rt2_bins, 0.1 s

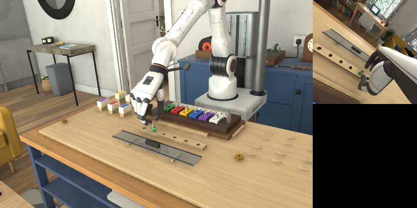R 650 -12 898, -1 0 -100, 100 0 -1, 13, tips 25 42 154, 25 91 156, 9 62 105, -14 57 94, -30 55 84. Base. Camera 1372 619 1358, -71 -60 -37, -62 78 -7

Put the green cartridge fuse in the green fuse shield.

0 128 128 128 128 128 128 230 128 128 128 128 128 128 128 128 128 128 128 128 128 128 128 128 128 128
